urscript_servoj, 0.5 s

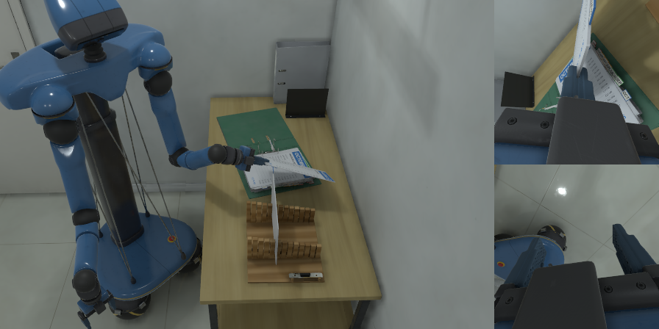R joints 31 14 90 0 -104 -31, 459 -443 713, 0 0 -100, 0 -100 0, 94. L joints -3 8 123 -53 -87 -23, 535 374 972, 47 78 -41, 17 -54 -82, 2. Torso joints 576. Base. Camera 1364 -660 2155, -50 55 -67, 74 67 1
servoj([0.5398, 0.2479, 1.5628, -0.0007, -1.8107, -0.5400]) # right
rq_move(0) # right
servoj([-0.0439, 0.1347, 2.1466, -0.9274, -1.5100, -0.4045]) # left
rq_move(250) # left
set_torso([0.576])
set_base([0.000, 0.000, 0.0000])

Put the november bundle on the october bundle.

servoj([-0.1852, -0.0015, 1.8073, -1.5221, -1.6344, -0.0868]) # left
rq_move(255) # left
set_base([0.000, 0.000, -0.0002])
